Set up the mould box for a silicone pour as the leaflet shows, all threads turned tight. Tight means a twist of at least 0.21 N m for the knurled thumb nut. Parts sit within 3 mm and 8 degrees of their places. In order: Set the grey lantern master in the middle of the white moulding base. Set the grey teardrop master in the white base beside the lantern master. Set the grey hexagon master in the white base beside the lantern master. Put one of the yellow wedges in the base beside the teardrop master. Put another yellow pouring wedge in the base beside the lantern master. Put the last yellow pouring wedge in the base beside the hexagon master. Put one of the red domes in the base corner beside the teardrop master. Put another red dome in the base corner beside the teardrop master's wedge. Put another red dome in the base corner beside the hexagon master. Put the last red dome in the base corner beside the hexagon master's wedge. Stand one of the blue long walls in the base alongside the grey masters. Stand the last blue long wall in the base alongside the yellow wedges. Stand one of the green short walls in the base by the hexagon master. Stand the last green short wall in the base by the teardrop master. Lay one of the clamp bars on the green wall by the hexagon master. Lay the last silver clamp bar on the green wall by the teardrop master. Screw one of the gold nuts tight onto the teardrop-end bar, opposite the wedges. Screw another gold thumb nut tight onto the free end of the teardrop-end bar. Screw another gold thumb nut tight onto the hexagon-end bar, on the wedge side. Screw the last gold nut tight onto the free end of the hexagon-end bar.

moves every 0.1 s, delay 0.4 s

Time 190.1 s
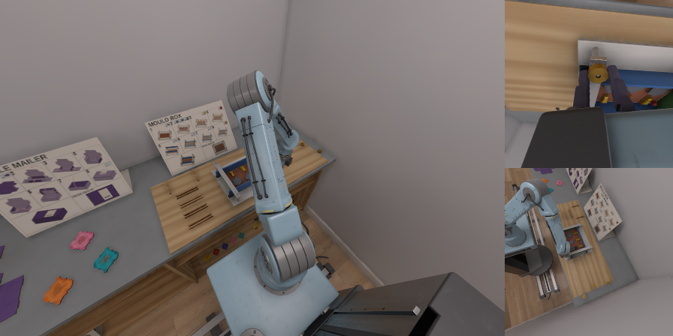C549 R538664393500600501428501431025e501550358 E467549

R499501493500557500500
R498501493500557500500
R497501494499557500500
R496501495499554500500
R497501497499543499500
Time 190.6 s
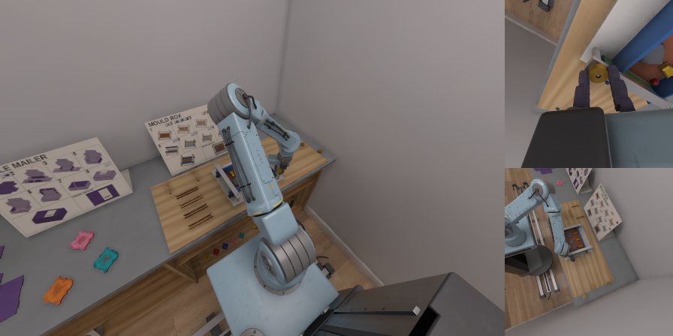C549 R539665390500600501402500519025e487559360 E467549

R498500498499531499510
R499501498499516500508
R501501499500505500500
R501501499
hold
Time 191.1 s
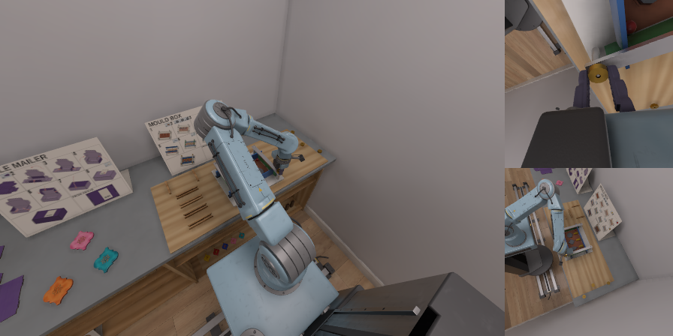C549 R537665388500600501467499595025e475570361 E467549

hold
R500500499
R500500498
R500500497
hold
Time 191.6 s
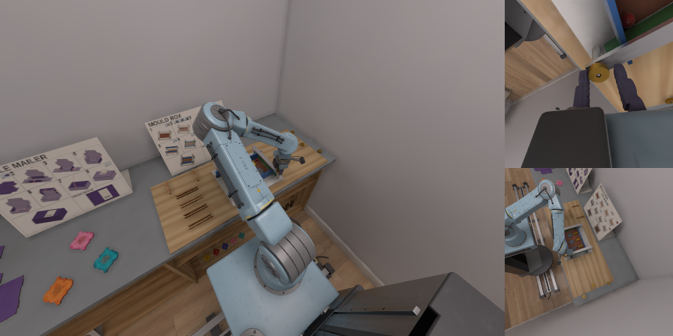C549 R537665388500600501477499597033e473572361 E467549

hold
hold
R503500501500477500500
R506501503500454500500
R507500505500446500500
R505500506500444500500
